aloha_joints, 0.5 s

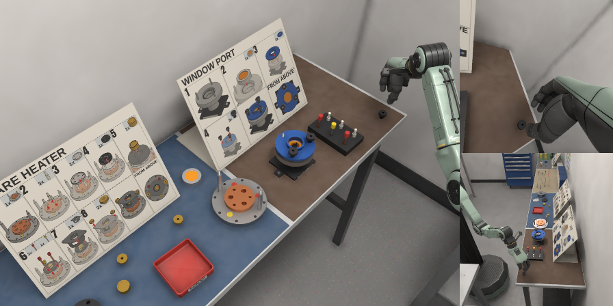R joints 23 28 90 -7 -82 11, 697 -265 991, 1 0 -100, 82 -57 1, 36, tips 19 29 148, 31 84 150, 8 84 150, -13 48 80. Torso joints 716. Camera 90 686 1899, 55 -34 -76, -53 -85 0
[0.397, 0.495, 1.571, -0.123, -1.423, 0.186, 0.32, 0.019, 0.029, 0.148, 0.031, 0.084, 0.150, 0.008, 0.084, 0.150, -0.013, 0.048, 0.080, 0.716]

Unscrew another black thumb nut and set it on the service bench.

[0.175, 0.467, 1.712, -0.331, -1.616, 0.460, 0.32, 0.019, 0.029, 0.148, 0.031, 0.084, 0.150, 0.008, 0.084, 0.150, -0.013, 0.048, 0.079, 0.716]
